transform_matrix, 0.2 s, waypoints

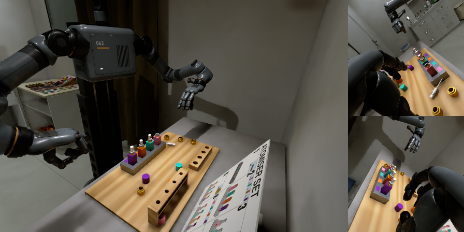R 470 -355 181, 1 34 -94, 4 94 34, 9, tips 18 28 107, 25 64 109, 6 44 75, -13 40 67. L 447 192 181, 5 -34 -94, -12 93 -35, 96, tips 17 13 122, 29 -106 123, 6 -97 124, -18 -102 122. Camera 925 -482 493, -58 70 -40, 76 65 4
right matrix: -0.999 0.037 0.014 0.470 0.040 0.939 0.341 -0.355 0.000 0.341 -0.940 0.181; gripper: 0.009; thumb: 0.018 0.028 0.107; index: 0.025 0.064 0.109; middle: 0.006 0.044 0.075; ring: -0.013 0.040 0.067
left matrix: -0.991 -0.119 0.054 0.447 -0.131 0.930 -0.343 0.192 -0.010 -0.347 -0.938 0.181; gripper: 0.096; thumb: 0.017 0.013 0.122; index: 0.029 -0.106 0.123; middle: 0.006 -0.097 0.124; ring: -0.018 -0.102 0.122

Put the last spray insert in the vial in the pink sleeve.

right matrix: -0.999 0.037 0.013 0.470 0.040 0.939 0.341 -0.355 0.000 0.341 -0.940 0.180; index: 0.025 0.063 0.109; middle: 0.006 0.044 0.074; ring: -0.013 0.040 0.066
left matrix: -0.991 -0.120 0.054 0.447 -0.131 0.930 -0.343 0.193 -0.009 -0.347 -0.938 0.181; gripper: 0.072; index: 0.029 -0.105 0.123; middle: 0.006 -0.045 0.085; ring: -0.013 -0.040 0.084
